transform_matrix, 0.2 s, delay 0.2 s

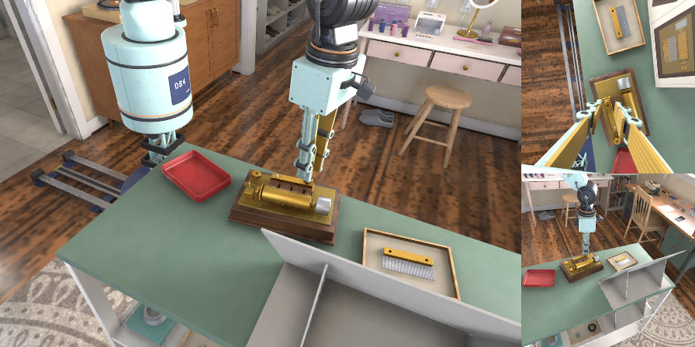R 759 -397 122, -1 0 -100, -27 -96 0, 32. Base. Camera 872 -965 576, -29 71 -65, 91 41 4
matrix: 0.963 -0.270 -0.006 0.759 -0.270 -0.963 0.001 -0.397 -0.006 0.001 -1.000 0.122; gripper: 0.032
base: 0.000 0.000 0.000

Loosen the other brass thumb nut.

matrix: 0.964 -0.265 -0.002 0.759 -0.265 -0.964 0.000 -0.397 -0.002 0.000 -1.000 0.119
